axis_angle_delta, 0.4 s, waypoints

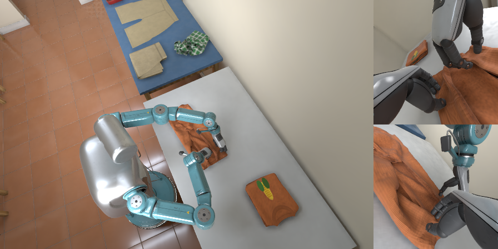R 504 -131 837, -7 -2 -100, 96 27 -7, 23, tips 15 28 124, 21 66 126, 4 66 126. L 622 -112 818, -1 0 -100, -14 99 0, 23, tips 16 -27 125, 21 -66 125, 4 -65 125. Base. Camera 347 -535 2118, 12 46 -88, 87 -47 -12

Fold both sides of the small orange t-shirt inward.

right position: 0.0 0.0 0.0; rotation: 0.06 0.14 -0.99 0.7; thumb: 0.0 0.0 0.0; index: 0.0 0.0 0.0; middle: 0.0 0.0 0.0
left position: 1.1 0.1 -0.2; rotation: 0.18 -0.80 0.56 0.5; gripper: 2.1; thumb: -0.1 0.0 0.0; index: 0.0 0.1 0.1; middle: 0.0 0.1 0.0
base: 0.0 0.0 0.0
